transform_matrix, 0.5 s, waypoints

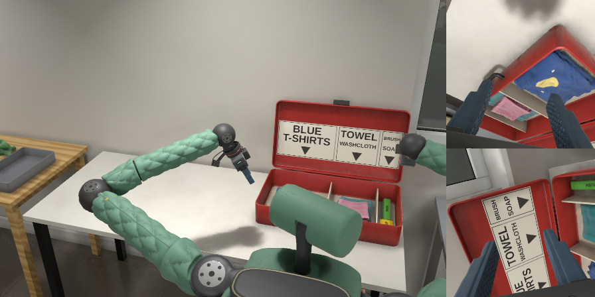R 789 -257 384, 85 1 -53, -53 -1 -85, 50. L 629 304 280, 20 -41 -89, 88 47 -2, 59. Base. Camera -811 -110 1146, 84 30 -44, 33 -95 -3
right matrix: 0.009 -0.528 0.849 0.789 -1.000 -0.005 0.007 -0.257 0.001 -0.850 -0.528 0.384; gripper: 0.050
left matrix: -0.428 0.882 0.196 0.629 0.780 0.471 -0.412 0.304 -0.456 -0.023 -0.890 0.280; gripper: 0.059
base: 0.000 0.000 0.000

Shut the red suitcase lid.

right matrix: 0.010 -0.213 0.977 0.940 -1.000 -0.002 0.010 -0.138 0.000 -0.977 -0.213 0.441
left matrix: -0.428 0.882 0.196 0.629 0.780 0.471 -0.412 0.304 -0.456 -0.024 -0.890 0.280
